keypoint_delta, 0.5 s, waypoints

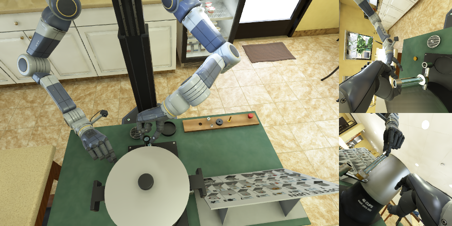R -220 622 242, 48 61 -63, 53 -77 -34, 30, tips 15 15 124, 15 78 125, 7 44 74, -10 40 66, -21 39 59. L -84 533 283, -23 82 -52, 91 -1 -42, 9, tips 15 -30 124, 15 -64 125, 6 -44 63, -10 -42 57, -22 -41 51. Base. Camera 807, -1 81 59, 100 2 0

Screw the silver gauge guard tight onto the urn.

R500500499502497499497504502t500501500i500500500m500500500r500500500l500500499 L535500467415500556450499567t501490498i502513496m500500500r499499499l500500500 B500500500
